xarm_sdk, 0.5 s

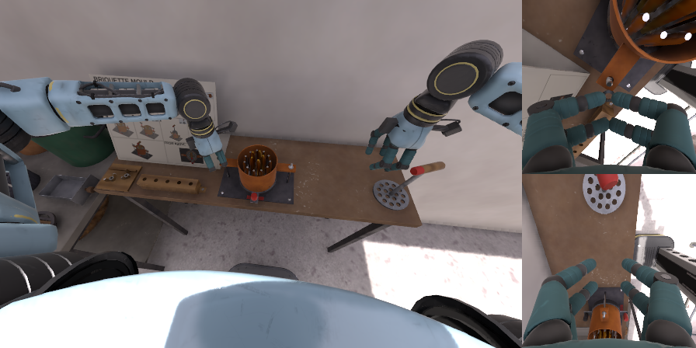R 434 -265 1006, 1 0 -100, -100 0 -1, 33, tips 19 -25 131, 19 25 131, -19 25 131, -19 -25 131. L 435 194 918, 0 0 -100, -82 -58 0, 6, tips 19 10 109, 19 -11 109, -19 -6 108, -19 7 108. Base. Head 7 57. Camera 123 8 1367, 53 6 -84, 12 -99 0
right.set_servo_cartesian([434.3, -264.5, 1006.3, -179.6, 0.2, -89.9])
right.set_gripper_position(254)
right.move_thumb(18.8, -24.6, 131.2)
right.move_index(18.6, 25.0, 131.2)
right.move_middle(-18.6, 25.0, 131.0)
right.move_ring(-18.6, -24.8, 131.1)
left.set_servo_cartesian([435.0, 194.3, 918.0, -179.9, 0.0, -54.6])
left.set_gripper_position(43)
left.move_thumb(18.5, 10.3, 109.1)
left.move_index(18.6, -11.5, 109.5)
left.move_middle(-18.6, -6.2, 107.9)
left.move_ring(-18.6, 6.8, 107.5)
base.move(0.0, 0.0, 0.0)
head.move(6.8, 57.4)

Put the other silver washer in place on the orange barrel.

right.set_servo_cartesian([434.4, -264.5, 1006.2, -179.6, 0.3, -89.9])
right.set_gripper_position(257)
right.move_thumb(18.8, -24.8, 131.2)
right.move_index(18.6, 25.4, 131.2)
right.move_middle(-18.6, 24.6, 131.5)
right.move_ring(-18.6, -25.4, 131.7)
left.set_servo_cartesian([435.0, 195.8, 917.0, -180.0, 0.0, -54.6])
left.set_gripper_position(0)
left.move_thumb(18.5, 6.8, 106.9)
left.move_index(18.6, -6.3, 106.1)
left.move_middle(-18.6, -4.5, 107.1)
left.move_ring(-18.6, 4.9, 106.3)
base.move(0.1, -0.1, 0.0)
